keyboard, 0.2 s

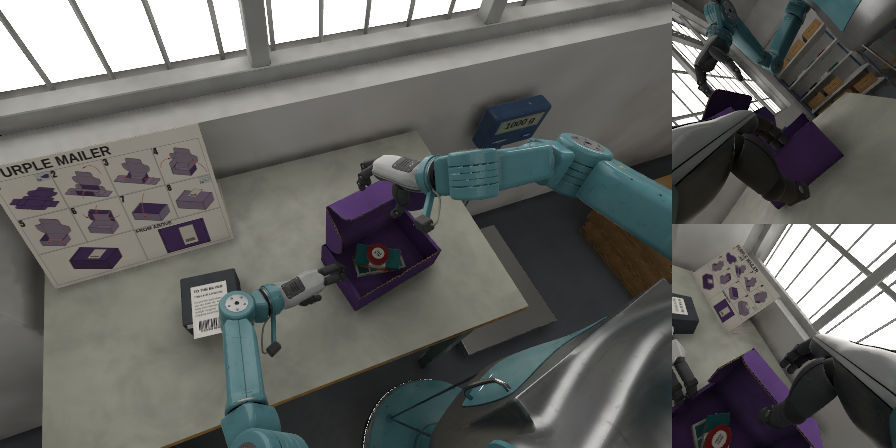R 111 598 426, -10 99 10, -69 -14 71, 66, tips 15 6 125, 21 87 126, 4 88 126. L 23 814 331, 51 79 33, -67 61 -42, 66, tips 15 -7 124, 21 -87 125, 4 -88 126. Base. Camera 881, 4 85 52, 100 -5 0

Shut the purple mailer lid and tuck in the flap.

L> x15 middle -1 1 -1
